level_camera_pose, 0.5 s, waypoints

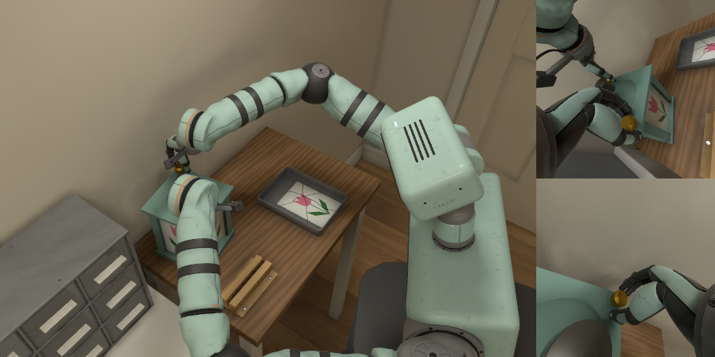R -205 794 797, -1 100 1, -59 -1 81, 34, tips 12 16 105, 20 63 106, 6 62 105. L -149 793 636, 0 100 0, 34 0 -94, 35, tips 13 -16 105, 20 -63 105, 5 -63 105. Base. Camera 990, 0 72 69, 100 0 0
R449699449499600501441499581034t500500500i500500500m500500500 L463698409500600500534500406035t500500500i500500500m500500500 B500500500

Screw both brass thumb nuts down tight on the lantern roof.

R448699449499600501441499581008t501507500i500491500m500493500 L462698409500600500534500406016t500494500i500511500m500512500
